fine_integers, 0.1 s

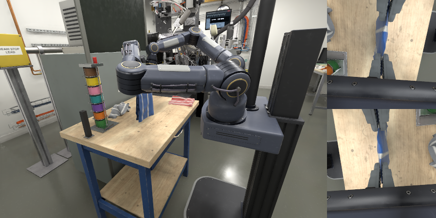R 514 19 1035, 0 30 -95, 100 0 0, 4. L 516 104 1036, 0 -20 -98, -100 0 0, 4. Base. Camera 31 782 1247, 42 -83 -37, -90 -44 -3
51431,1944,103517,-20591,-20541,-3168,387,51639,10438,103598,21214,-21151,2110,354,0,0,0

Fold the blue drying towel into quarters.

51479,1933,103488,-20632,-20526,-3140,254,51662,10505,103582,21198,-21164,2110,334,-1507,4924,0
